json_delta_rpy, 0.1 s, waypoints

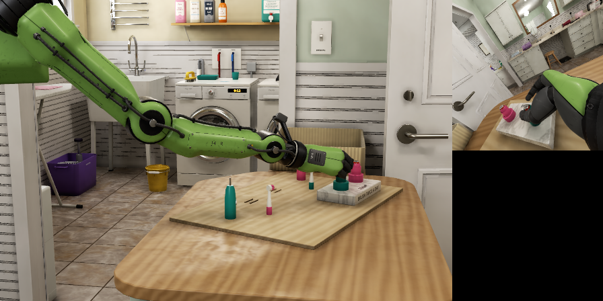R 795 -134 955, 69 57 -44, 65 -76 3, 15, tips 15 26 124, 15 68 125, 6 44 71, -10 41 65. Base. Camera 22 -1477 1292, 33 92 -19, 94 -34 -1

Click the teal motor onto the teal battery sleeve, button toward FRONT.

{"arm": {"position": {"x": -4.9, "y": -4.1, "z": 12.1}, "rotation": {"roll": 0.1, "pitch": 0.0, "yaw": 0.0}, "thumb": {"thumb_x": 0.0, "thumb_y": 0.2, "thumb_z": 0.0}, "index": {"index_x": -0.2, "index_y": -0.5, "index_z": -0.1}, "middle": {"middle_x": 0.0, "middle_y": 0.0, "middle_z": 2.0}, "ring": {"ring_x": 0.0, "ring_y": -0.2, "ring_z": 0.4}}}
